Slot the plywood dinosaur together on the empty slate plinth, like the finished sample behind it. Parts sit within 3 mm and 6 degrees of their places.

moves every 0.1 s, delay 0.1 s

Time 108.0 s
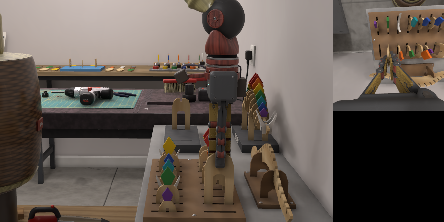C511 R526573490499600501502499600006e456436529

hold
R499496501
R499487501
R499476501
R499460501
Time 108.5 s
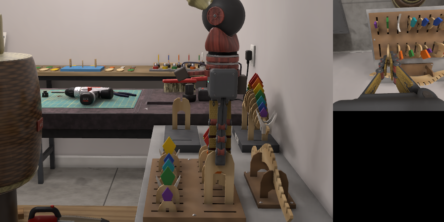C511 R527571490500600501502499600005e456435529

R498449501
R499441504
R497442511
R496453526
R494467542
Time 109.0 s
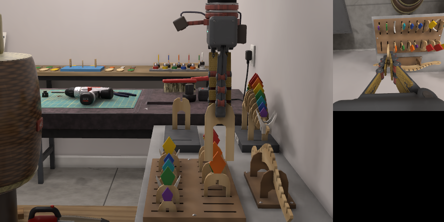C511 R526543494500600500502500600005e447416536

R493482554
R493491559
R492497560
R491498559
R491498558
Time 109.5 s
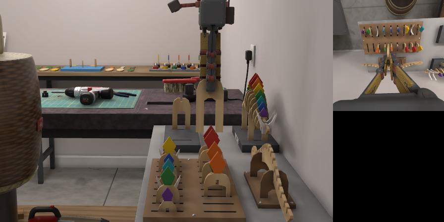C511 R523539520499600500502500600005e444408548

R491497558
R491498559
R492497559
R492498559
R492498559
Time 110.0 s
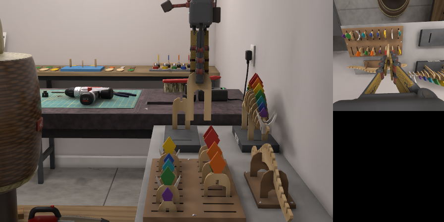C511 R519538553500600499502501600005e439401566

R492498558
R492497558
R492497557
R492497557
R492498557
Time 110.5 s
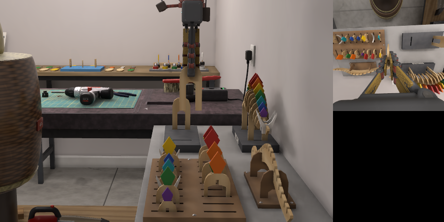C511 R516538584499600499502501600005e437399580

R492499557
R492501556
R492507554
R493523543
R495539530
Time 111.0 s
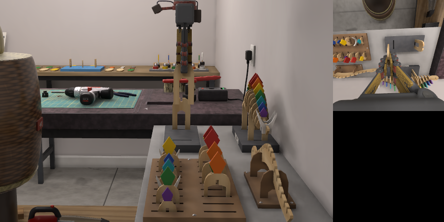C511 R512542612499600499502501600005e437401593

R498549514
R500550504
R499540498
R498528497
R499512497
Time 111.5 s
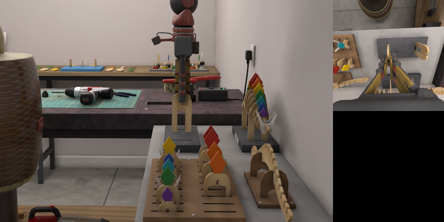C511 R512564616499600500502500600005e447414598

hold
hold
R499499499
hold
hold
